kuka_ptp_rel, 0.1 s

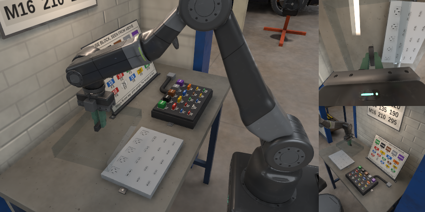R joints -6 41 72 0 66 -81, 625 -6 123, 1 0 -100, -100 5 -1, 14. Torso joints 500. Base. Camera 250 571 653, 23 -79 -58, -96 -27 -1

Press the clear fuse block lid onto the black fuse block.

PTP_REL {A1 1.24, A2 -2.14, A3 3.77, A4 0.00, A5 -1.61, A6 -0.73}
GRIP(0.0)
